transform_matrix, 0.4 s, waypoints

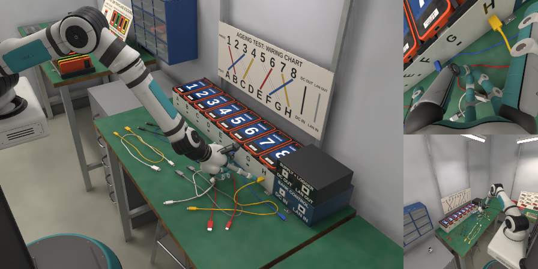R 664 -365 48, 67 2 -75, -74 -1 -67, 3, tips 0 -9 146, 112 -36 130, 7 7 147, -7 7 147, -112 -36 130. Base. Camera 89 -1151 861, 42 71 -57, 86 -52 -1
matrix: 0.022 -0.745 0.667 0.664 -1.000 -0.015 0.017 -0.365 -0.003 -0.667 -0.745 0.048; gripper: 0.003; thumb: 0.000 -0.009 0.146; index: 0.112 -0.036 0.130; middle: 0.007 0.007 0.147; ring: -0.007 0.007 0.147; little: -0.112 -0.036 0.130
base: 0.000 0.000 0.000

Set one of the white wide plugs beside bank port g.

matrix: 0.021 -0.743 0.669 0.668 -1.000 -0.015 0.015 -0.364 -0.001 -0.669 -0.743 0.048; gripper: 0.000; thumb: 0.000 -0.001 0.144; index: 0.110 -0.036 0.131; middle: -0.001 -0.001 0.146; ring: -0.001 0.001 0.144; little: -0.109 -0.035 0.132
